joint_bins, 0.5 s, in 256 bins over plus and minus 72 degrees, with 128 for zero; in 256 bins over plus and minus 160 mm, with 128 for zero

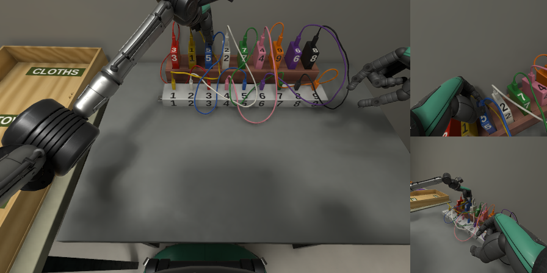R joints 83 105 -82 119 143 -40 -28, 424 -305 188, 3 58 -81, 91 32 27, 13, tips 15 27 125, 15 67 126, 7 43 74, -10 40 66, -21 39 60. L joints 66 7 -42 68 22 -61 42, 711 -17 137, 20 -28 -94, -98 2 -22, 2, tips 15 -35 125, 16 -59 126, 6 -45 63, -10 -42 57, -22 -42 51. Torso joints 224. Base. Head 0 48. Camera 140 0 461, 55 0 -83, 0 -100 0

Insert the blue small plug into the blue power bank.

128 128 128 128 128 128 128 34 128 128 128 128 128 128 128 128 128 128 128 128 128 128 128 137 123 132 112 137 120 122 0 128 124 126 129 134 126 128 128 128 128 127 127 128 128 128 128 128 128 128 128 128
